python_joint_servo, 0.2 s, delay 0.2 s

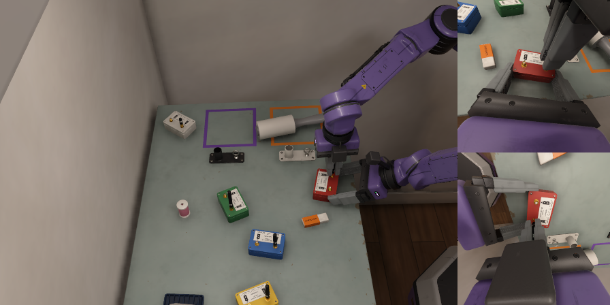R joints 111 15 67 68 85 100 100, 586 -65 861, 0 0 -100, 99 12 0, 8. L joints 135 -11 37 106 -120 -51 -29, 575 -42 822, 85 -15 -51, -18 -98 -1, 79. Torso joints 588. Base. Camera 703 692 1815, 12 -64 -76, -99 -8 -8
right.servo_j([1.943, 0.258, 1.176, 1.188, 1.483, 1.742, 1.749])
right.gripper.move(0.008)
left.servo_j([2.360, -0.201, 0.649, 1.850, -2.096, -0.893, -0.498])
left.gripper.move(0.079)
torso.move(0.588)
base.move(0.000, 0.000, 0.000)

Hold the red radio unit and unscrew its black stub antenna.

right.servo_j([1.953, 0.255, 1.162, 1.189, 1.498, 1.734, 0.732])
right.gripper.move(0.000)
left.servo_j([2.360, -0.201, 0.649, 1.850, -2.096, -0.894, -0.497])
left.gripper.move(0.069)
